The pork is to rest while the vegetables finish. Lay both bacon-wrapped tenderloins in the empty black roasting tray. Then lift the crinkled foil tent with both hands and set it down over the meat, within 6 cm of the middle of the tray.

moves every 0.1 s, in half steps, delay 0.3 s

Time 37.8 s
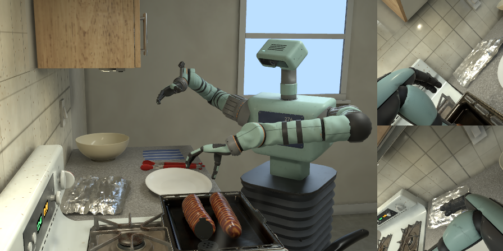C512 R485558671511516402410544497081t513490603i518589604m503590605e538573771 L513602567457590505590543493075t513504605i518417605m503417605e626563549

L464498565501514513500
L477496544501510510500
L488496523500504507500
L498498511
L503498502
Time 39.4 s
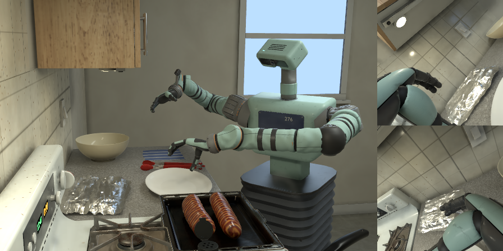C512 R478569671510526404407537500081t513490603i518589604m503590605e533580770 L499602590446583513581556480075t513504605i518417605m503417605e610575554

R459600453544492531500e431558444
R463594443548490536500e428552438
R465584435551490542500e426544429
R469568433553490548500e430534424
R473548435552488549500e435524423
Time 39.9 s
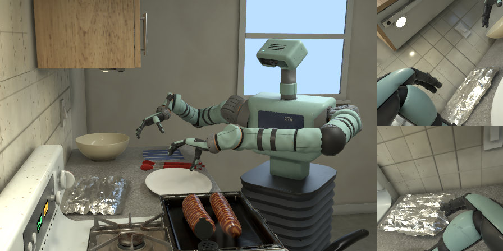C512 R464598661506560420401513502081t513490603i518589604m503590605e517597759 L499602590446583513581556480075t513504605i518417605m503417605e610575554

R478528438548490552500e440514424
R483512442544492554500e446508428
R486496448538494552500e455502433
R489486455531494548500
R495480463525496542500
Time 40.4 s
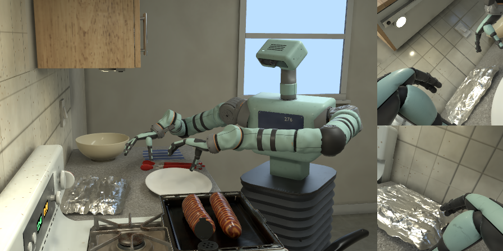C512 R455614644478587455405470488081t513489603i518589604m503590605e499606739 L499602589446583513581556480075t513504605i518417605m503417605e610575554

R498478473519498533500e476492463
R500482481514498523500e483490475
R501488491508500514500e491494485
Re496498495
hold
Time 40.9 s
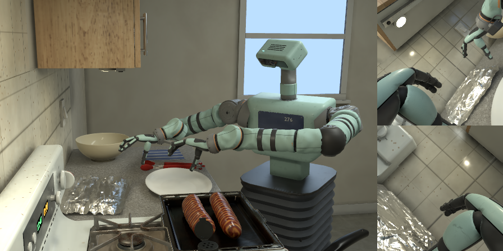C512 R451611634444580477425440472081t513490603i518589604m503590605e488605724 L499602589446583513581556480075t513504605i518417605m503417605e610575554

hold
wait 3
R504494500
R506494502
R506494502
hold
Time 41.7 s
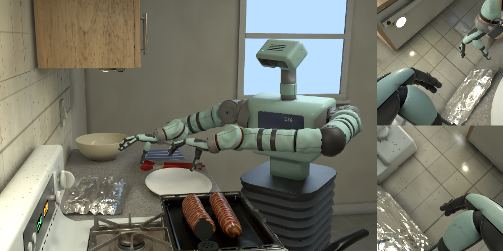C512 R451610633442579478426438472081t513490603i518589604m503590605e488605723 L499602589446583513581556480075t513504605i518417605m503417605e610575554

hold
R499514497
R495534492
R492548490
R490556489500498500500
R489556488e506514494
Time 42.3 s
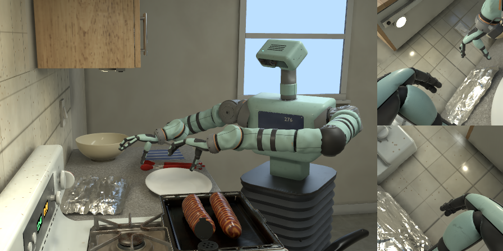C512 R451611633443579478426438472081t513490603i518589604m503590605e488606723 L499602589446583513581556480075t513504605i518417605m503417605e610575554

R490550489e504512490
R488538492
R485526493
R482516495
R479508499
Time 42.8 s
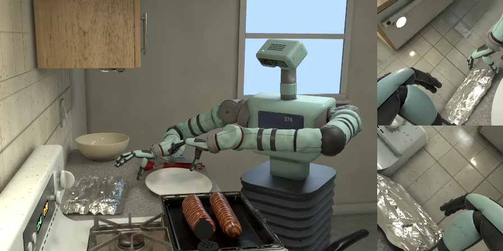C512 R447627630443579478427438471081t513490603i518589604m503590605e490611722 L499602589446583513581556480075t513504605i518417605m503417605e610575554

R479500503
R481496504
R483496504
R481496504
R479496503
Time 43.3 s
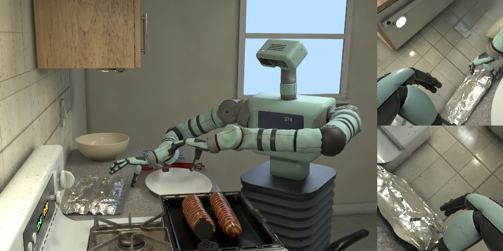C512 R441632629443579478427439471081t513489603i518589604m503590605e490611721 L499602589446583513581556480075t513504605i518417605m503417605e610575554

R481494504
R483494504e492486497
R485496502
R492496502
R499496502
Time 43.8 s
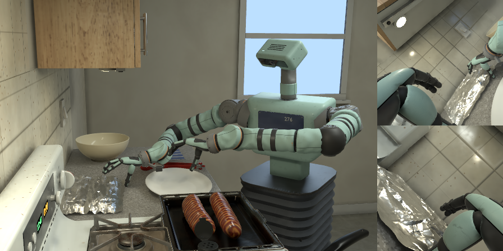C512 R434632630443579478427439471081t513489603i518589604m503590605e488608721 L499602589446583513581556480075t513504605i518417605m503417605e610575554

hold
hold
R502488501499500502500
R502480501500500504500
R500476500498500506500t500502501
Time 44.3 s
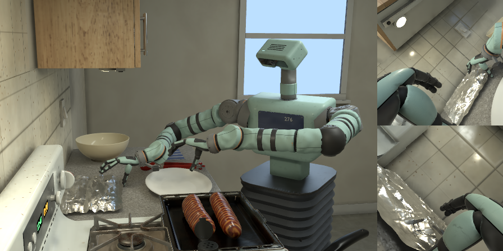C512 R432632630443579478427439471081t513489603i518589604m503590605e488607721 L499602589446583513581556480075t513504605i518417605m503417605e610575554

R498474499
R496472500498502503500
R494472498
R492472497t499500500
R489470498
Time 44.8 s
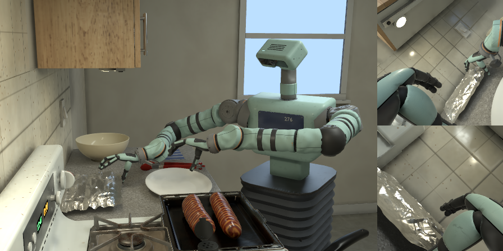C512 R432627630441577477428436472081t513490603i518589604m503590605e487606721 L499602589446583513581556480075t513504605i518417605m503417605e610575554

R486468496
R486468496e488478492
R488470497501500498500
R487470499
R488472497501500498500
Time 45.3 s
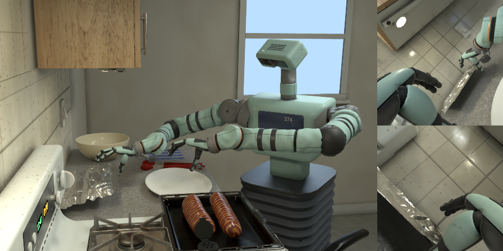C512 R428620629440576477429435473081t512490603i518589604m503590605e485601719 L499602589446583513581556480075t513504605i518417605m503417605e610575554

R489476498
R494484498
hold
Rt500499500
hold
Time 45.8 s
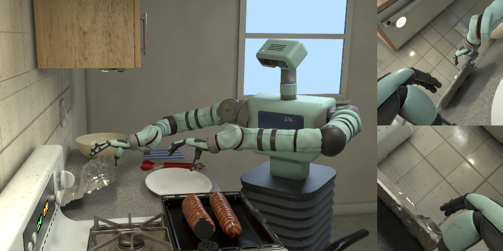C512 R424614628441577478428437472081t512490603i518589604m503590605e483598718 L499602589446583513581556480075t513504605i518417605m503417605e610575554

Rt500503501i500498501m500497500
Rt500505501i500495501m500495500
Rt500509501m500495500
Ri500495500m500495500
Rt500505500i500495500m500495500
Rt500505500i500495500m500495500
Rt500505500i500495500m500495500
